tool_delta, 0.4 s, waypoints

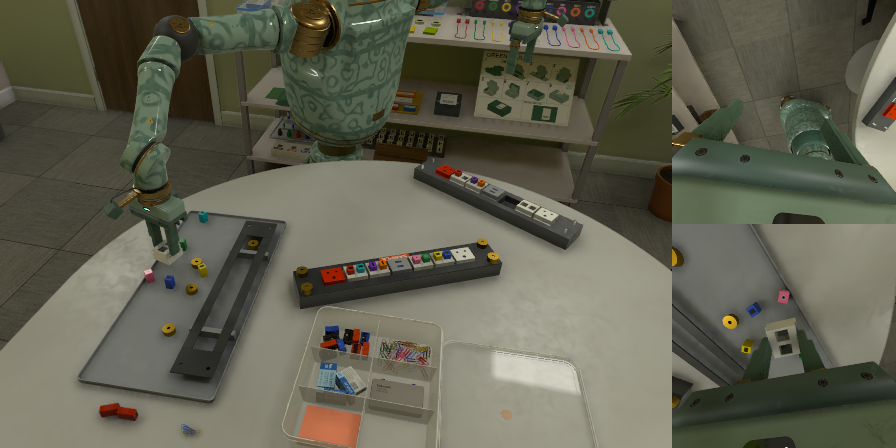R -349 692 833, -1 100 0, -87 -1 50, 36. L 532 529 1465, 0 100 0, -63 0 -78, 110. Base. Camera 763, 1 61 80, 100 -1 0

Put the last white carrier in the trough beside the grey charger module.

R444424460500499488490 L500500500500500500500
